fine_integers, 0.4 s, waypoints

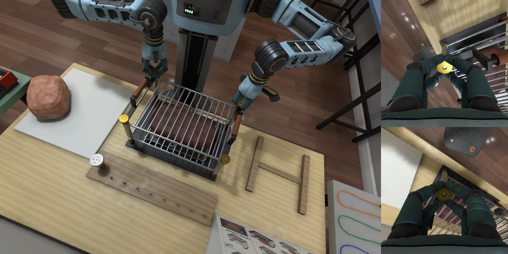R 337 -132 203, 0 0 -100, -33 94 0, 0, tips 19 -7 130, 19 8 130, -19 5 130, -19 -6 130. L 409 210 204, -1 0 -100, 82 -57 -1, 0, tips 19 7 129, 19 -7 130, -19 -6 130, -19 7 130. Base. Camera 858 12 744, -50 4 -87, -15 98 13
33739,-13183,20342,5301,-30951,64,0,1949,-702,13013,1857,806,12997,-1857,537,13014,-1857,-639,13000,40856,20977,20405,-27802,-14504,55,0,1916,652,12947,1857,-660,13005,-1857,-607,12996,-1857,719,13038,0,0,0

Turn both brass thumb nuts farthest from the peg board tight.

33631,-13172,20385,-12231,-28912,-39,0,1865,64,12714,1857,-205,12555,-1857,-506,12529,-1857,481,12487,40814,20907,20447,-31249,2897,70,0,1875,48,12690,1857,383,12501,-1857,420,12519,-1857,-454,12514,-2,-5,-1
